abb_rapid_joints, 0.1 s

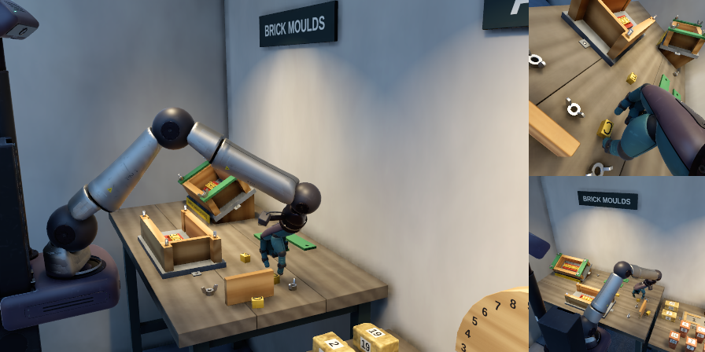R joints 27 47 -2 72 31 85 -135, 530 -151 47, 0 0 -100, -13 99 0, 27, tips 15 18 125, 15 76 125, 7 43 74, -10 40 66, -22 39 60. Torso joints 614. Base. Camera -68 -1269 575, 45 87 -22, 89 -46 -2
MoveAbsJ [26.8,47.4,-1.5,72.0,30.7,85.1,-135.0], vmax, fine, tool0;
g_MoveTo 26.8;
Set_thumb [14.8,17.7,124.5];
Set_index [15.2,75.5,125.5];
Set_middle [6.6,43.4,74.1];
Set_ring [-9.7,39.9,65.8];
Set_little [-21.7,39.2,60.0];
Set_torso [614.2];
Set_base [0.0,0.0,0.0];

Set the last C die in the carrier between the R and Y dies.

MoveAbsJ [27.0,48.8,-1.4,72.2,30.6,83.9,-136.0], vmax, fine, tool0;
g_MoveTo 23.3;
Set_thumb [14.8,21.2,124.5];
Set_index [15.2,72.0,125.5];
Set_ring [-9.7,40.0,65.6];
Set_little [-21.6,39.2,60.1];
